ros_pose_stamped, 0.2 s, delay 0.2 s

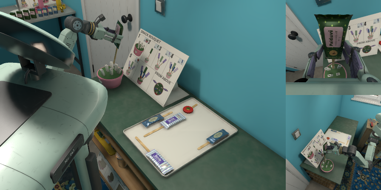R 871 98 322, 73 -51 -46, -65 -73 -22, 59. Base. Camera -305 -457 923, 75 26 -61, 33 -94 0
pose: {position: {x: 0.8711, y: 0.0983, z: 0.3221}, orientation: {x: 0.778, y: -0.353, z: 0.511, w: 0.094}}
gripper: {position: 0.0589}
base: {forward: 0.0000, left: 0.0000, turn_left: 0.000}

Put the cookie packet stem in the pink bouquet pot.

pose: {position: {x: 0.9058, y: 0.1324, z: 0.3262}, orientation: {x: 0.806, y: -0.243, z: 0.518, w: 0.149}}
gripper: {position: 0.0497}
base: {forward: 0.0001, left: 0.0001, turn_left: 0.000}
